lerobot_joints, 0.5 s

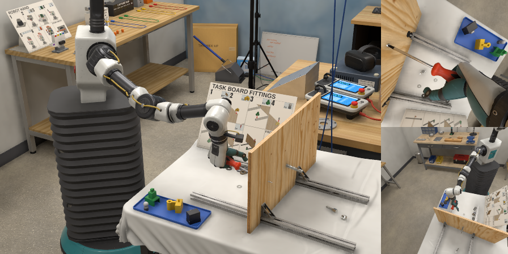R joints 57 51 44 46 -104 113, 490 -628 891, 60 50 -62, -54 -32 -78, 0, tips 53 16 119, 18 28 73, 5 34 68, -10 36 64, -24 37 53. Torso joints 275. Base. Camera 147 -2269 1853, 10 89 -44, 99 -13 -3
{"j1.pos": 57.0, "j2.pos": 51.2, "j3.pos": 44.1, "j4.pos": 45.5, "j5.pos": -104.4, "j6.pos": 113.1, "grip.pos": 0, "thumb_x.pos": 52.8, "thumb_y.pos": 15.9, "thumb_z.pos": 119.4, "index_x.pos": 18.3, "index_y.pos": 28.1, "index_z.pos": 72.7, "middle_x.pos": 4.9, "middle_y.pos": 34.1, "middle_z.pos": 68.3, "ring_x.pos": -10.3, "ring_y.pos": 36.0, "ring_z.pos": 63.8, "little_x.pos": -24.3, "little_y.pos": 36.9, "little_z.pos": 52.9, "t1.pos": 274.9, "forward.pos": 0.0, "left.pos": 0.0, "turn_left.pos": 0.0}

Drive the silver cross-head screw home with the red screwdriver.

{"j1.pos": 55.4, "j2.pos": 56.5, "j3.pos": 40.3, "j4.pos": 66.4, "j5.pos": -99.5, "j6.pos": 115.5, "grip.pos": 1, "thumb_x.pos": 53.0, "thumb_y.pos": 16.1, "thumb_z.pos": 119.4, "index_x.pos": 18.2, "index_y.pos": 27.7, "index_z.pos": 72.9, "middle_x.pos": 5.8, "middle_y.pos": 36.2, "middle_z.pos": 64.8, "ring_x.pos": -10.0, "ring_y.pos": 38.6, "ring_z.pos": 59.0, "little_x.pos": -22.6, "little_y.pos": 37.8, "little_z.pos": 53.1, "t1.pos": 274.9, "forward.pos": 0.0, "left.pos": 0.0, "turn_left.pos": 0.0}
